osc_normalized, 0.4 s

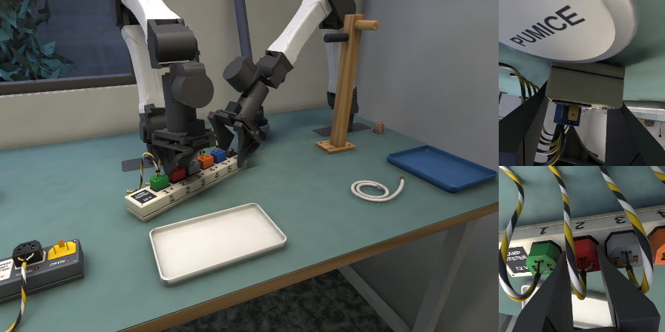R 247 -293 860, 12 -3 -99, -47 88 -8, 31. L 185 -142 825, 32 -65 -69, 89 45 0, 60. Camera 847 -368 1156, -83 34 -45, 39 92 -1

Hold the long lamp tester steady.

[-0.006, -0.015, 0.005, 0.186, 0.106, -0.033, 0.43, -0.001, -0.002, 0.000, 0.001, -0.005, -0.014, -0.32]
